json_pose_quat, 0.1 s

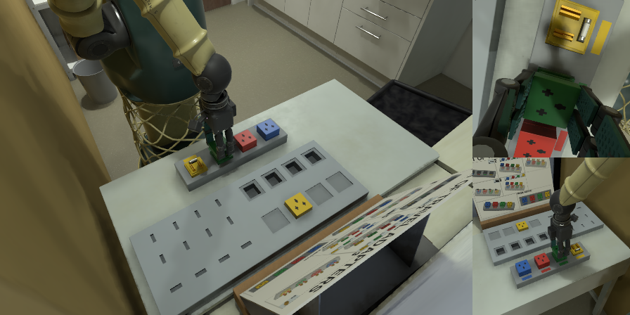R 560 -70 86, -1 -1 -100, -100 4 1, 49. Camera 1063 -315 705, -55 32 -77, 55 84 -4
{"arm": {"position": [0.560, -0.070, 0.086], "rotation": [0.004, 0.694, -0.720, 0.000], "gripper": 0.049}}

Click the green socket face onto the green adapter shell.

{"arm": {"position": [0.561, -0.070, 0.085], "rotation": [0.004, 0.696, -0.718, 0.003], "gripper": 0.040}}
